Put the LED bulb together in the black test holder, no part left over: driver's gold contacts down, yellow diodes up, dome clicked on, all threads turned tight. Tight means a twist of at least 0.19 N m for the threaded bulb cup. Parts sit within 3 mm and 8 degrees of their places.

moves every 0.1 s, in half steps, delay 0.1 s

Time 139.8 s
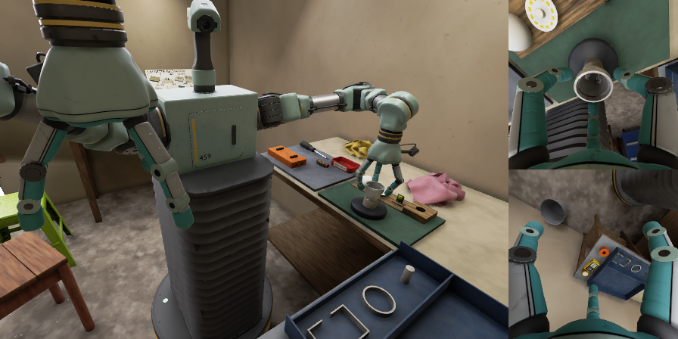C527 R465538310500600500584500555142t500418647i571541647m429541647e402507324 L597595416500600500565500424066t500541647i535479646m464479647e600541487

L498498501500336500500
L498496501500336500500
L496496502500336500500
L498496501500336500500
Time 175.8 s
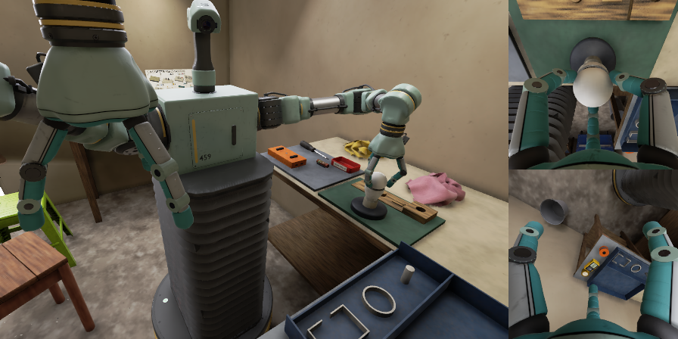C527 R465538310500600500584500555142t500418647i571541647m429541647e402507324 L598590416500600500588500453053t500534646i530483646m469482646e601544485

L498508501
Lt500492498i490505497m510506497
L498502501t500497499i497502499m504502499
Lt500501500i501500500m499500500
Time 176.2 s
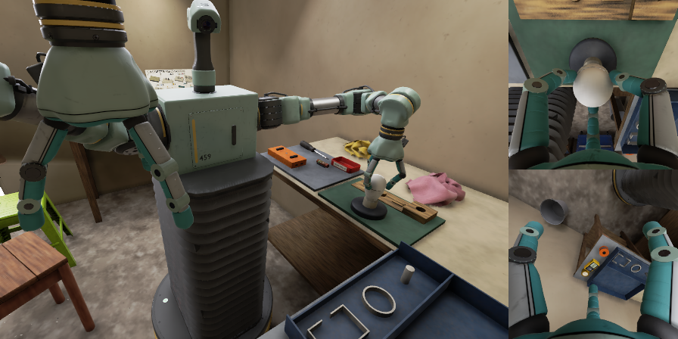C527 R465538310500600500584500555142t500418647i571541647m429541647e402507324 L598592416500600500589500453053t500534646i530483646m469482646e601544486

Lt500502500i502499500m498499500
Lt500503500i502499500m497499500
Lt500504500i503498500m497498500
Lt500505500i504497500m497498500
Lt500504500
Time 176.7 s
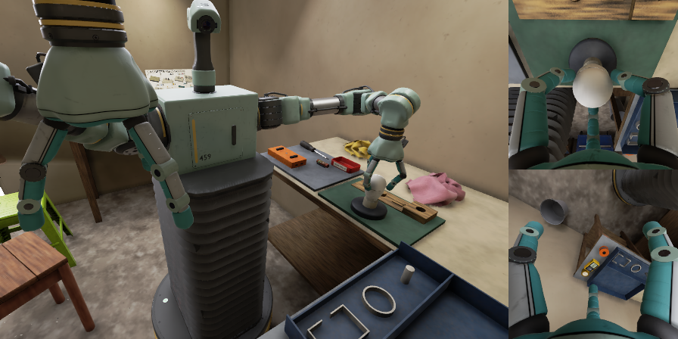C527 R465538310500600500584500555142t500418647i571541647m429541647e402507324 L598592416500600500589500453060t500538646i533481647m466481646e601545486

hold
hold
L496494502t500501500i501500500
L496476502m499500500
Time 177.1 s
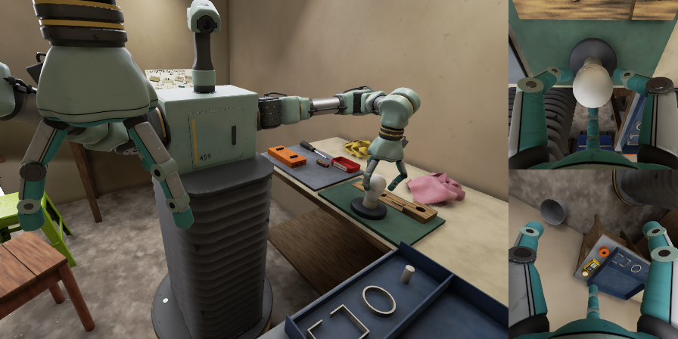C527 R465538310500600500584500555142t500418647i571541647m429541647e402507324 L598592416500600500589500453067t500541646i536479647m464479646e601545486

L496456502
L498440501
L498436501
L498452501
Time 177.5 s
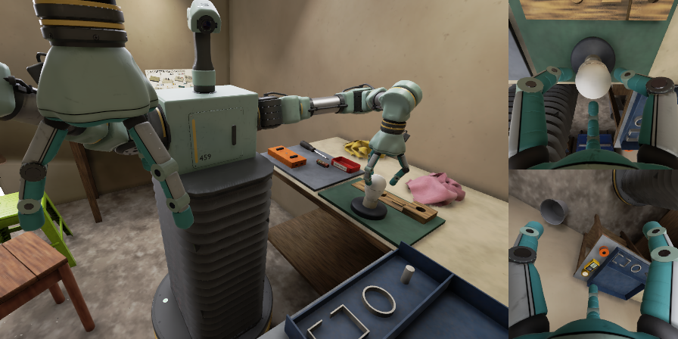C527 R465538310500600500584500555142t500418647i571541647m429541647e402507324 L598586416500600500589500453067t500542646i536479647m464479646e601543485

L496470502
hold
L498494501t500496500i496502500m503502500
Lt500488500i490506500m510506500
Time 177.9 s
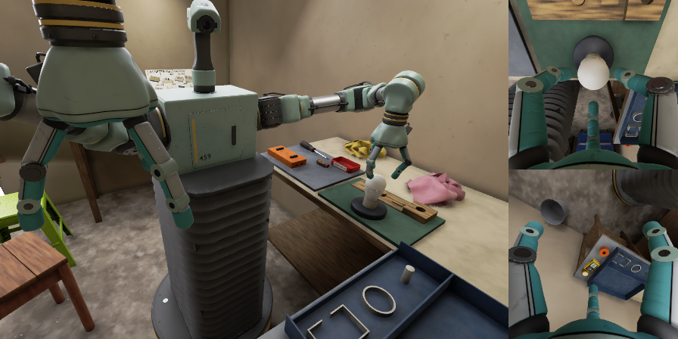C527 R465538310500600500584500555142t500418647i571541647m429541647e402507324 L597582416500600500589500453067t500542646i536479647m464479646e601541484

Li490506500
Lt500488500i490506500m510506500
Lt500488500i490506500m510505500
Lt500490500i490506500m510505500
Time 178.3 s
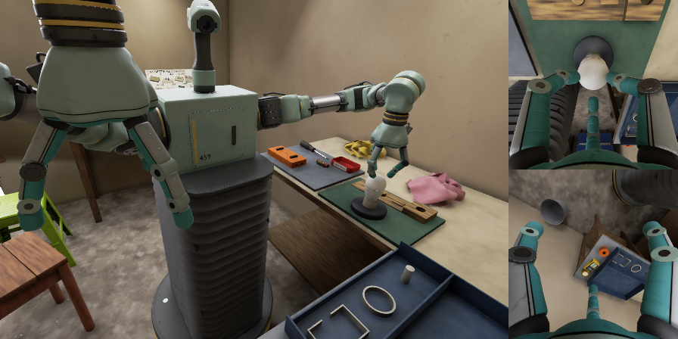C527 R465538310500600500584500555142t500418647i571541647m429541647e402507324 L597582416500600500589500453041t500528646i525486647m475486646e601541484

Lt500497499i495503499m504502499
Lt500498500i498501500m502501500
Lt500498500i497502499m503502499
Lt500493498i492504497m508505497
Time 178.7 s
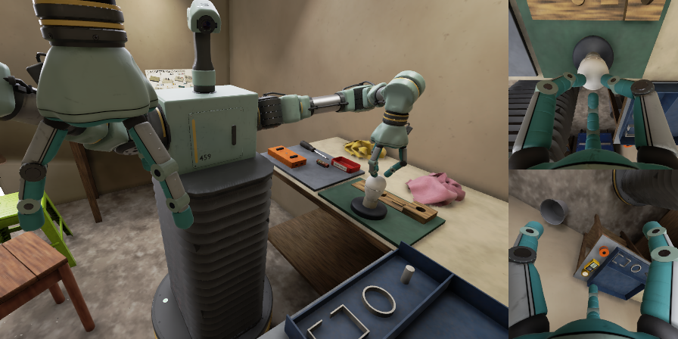C527 R465538310500600500584500555142t500418647i571541647m429541647e402507324 L597582416500600500589500453027t500521646i518490646m481489646e601541484

Lt500499500i499501500m501500500
Lt500497498i495503498m504502498
Lt500503502i503498502m497498502
Lm498499502
Lm498499502
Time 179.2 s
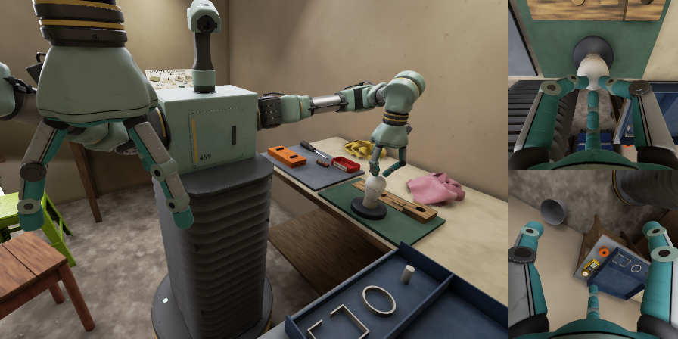C527 R465538310500600500584500555142t500418647i571541647m429541647e402507324 L597582416500600500588500453019t500518646i514492646m485491645e601541484

hold
Lt500499500
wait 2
L498504501
L498512501
L498516501
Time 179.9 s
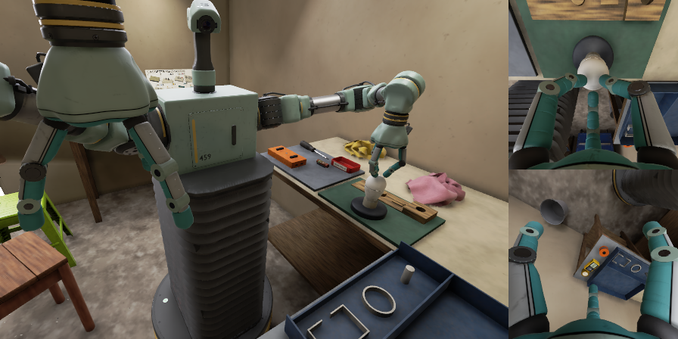C527 R465538310500600500584500555142t500418647i571541647m429541647e402507324 L597582416500600500589500453022t500519647i516490647m483490647e601541484

L498518501
L498518501
L498522501
L498528501t500501499
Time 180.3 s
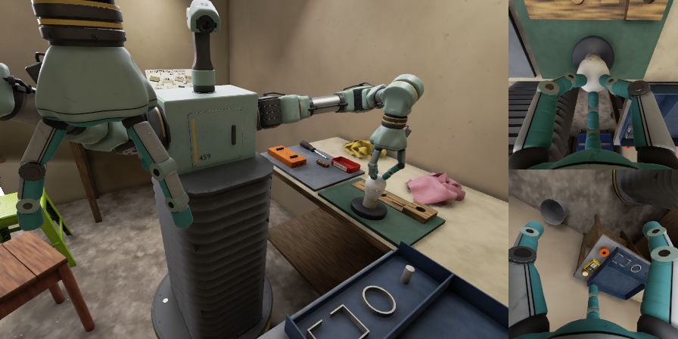C527 R464537310500600500584500555142t500418647i571541647m429541647e402507324 L597584416500600499589500453023t500519647i517490647m483490647e601542485

L501530502
L501530502i497502500
Lt500499500i496502499m503502499
Lt500495498i492504497m507504497
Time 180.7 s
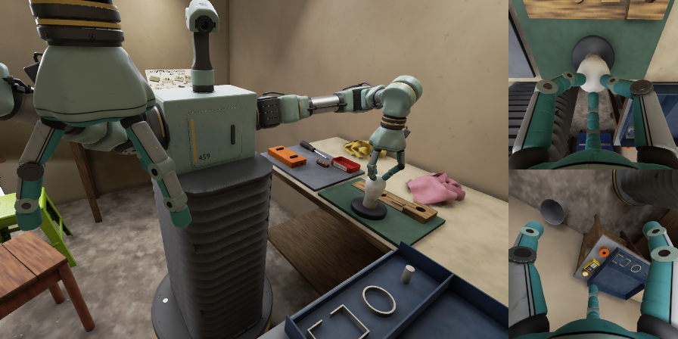C527 R464538310500600500584500555142t500418647i571541647m429541647e402507324 L597585416500600499589499454025t500520646i519490646m482490646e601542485

L503526501
L503512501t500497499i494502498m505502498
L501498502t500501500i497500500m501500500
L501484502t500503501i500499501m498499501
L499476503t500504501i501499501
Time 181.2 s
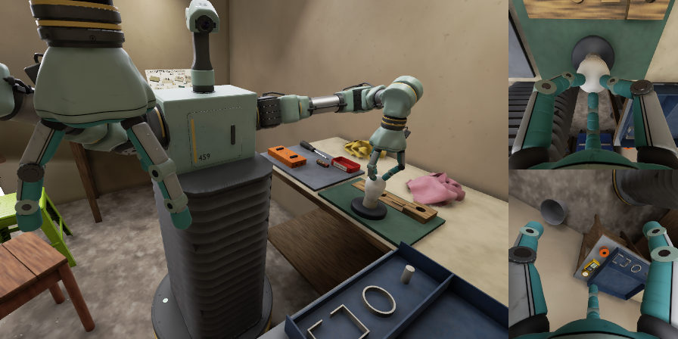C527 R464538310500600500584500555142t500418647i571541647m429541647e402507324 L597585416500600500589500454025t500519645i519489646m482489646e601542484

L499474503m497499501
hold
Lm499500500
L496494502
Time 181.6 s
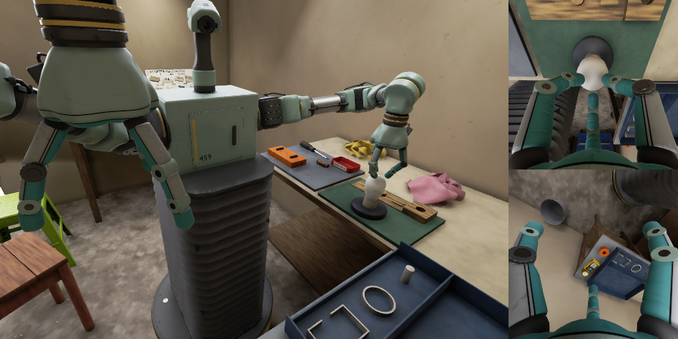C527 R465538310500600500584500555142t500418647i571541647m429541647e402507324 L598582416500600500589500453030t500523646i520488647m480488647e601541484

hold
hold
L499482503t500509500i508496500m492495500
L498462505t500517500i515491500m485491500
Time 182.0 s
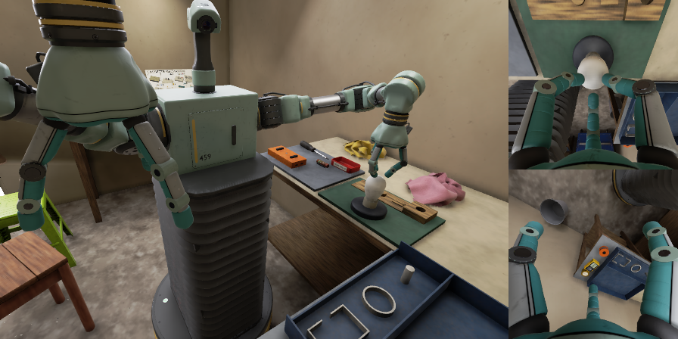C527 R465538310500600500584500555142t500418647i571541647m429541647e402507324 L597582416500600500589500453030t500523646i520488647m480489646e601541484

L498436519t500518500i516491500m484491500
L495418533
L494412555m495497500
L495416571t500501500
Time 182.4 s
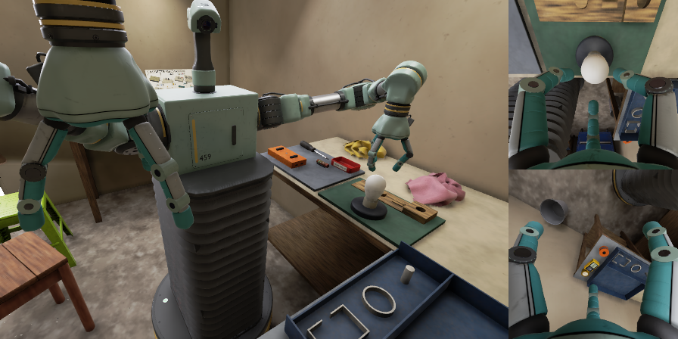C527 R465538310500600500584500555142t500418647i571541647m429541647e402507324 L597575418500600500588500453066t500542646i535480647m465480647e600539485

L495432571
L494450560
L496470539
hold
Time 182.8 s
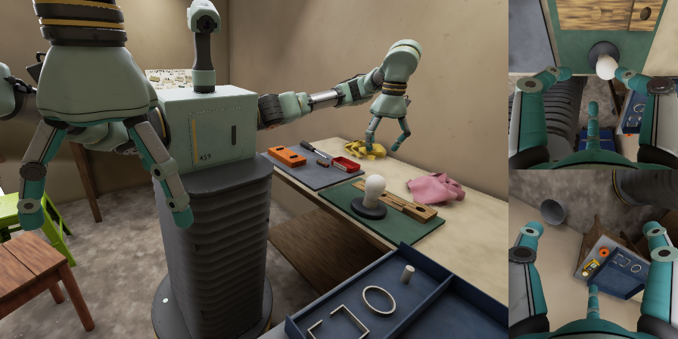C527 R465537310500600500584500555142t500418647i571541647m429541647e402507324 L597564428500600499589499454070t500543646i537479647m463479647e598536491

hold
L497496503
hold
hold
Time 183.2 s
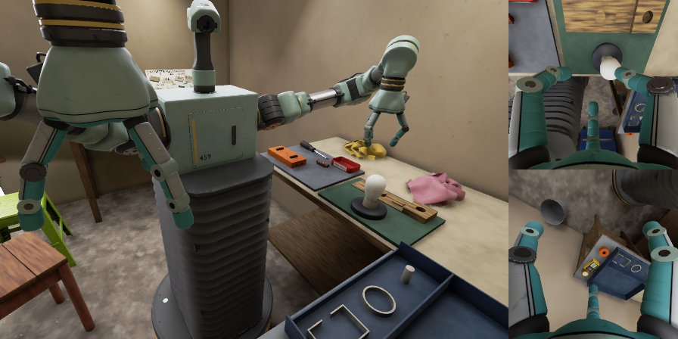C527 R465538310500600500584500555142t500418647i571541647m429541647e402507324 L597562431500600500588500453070t500543646i537479647m463479647e597536493

hold
hold
hold
hold
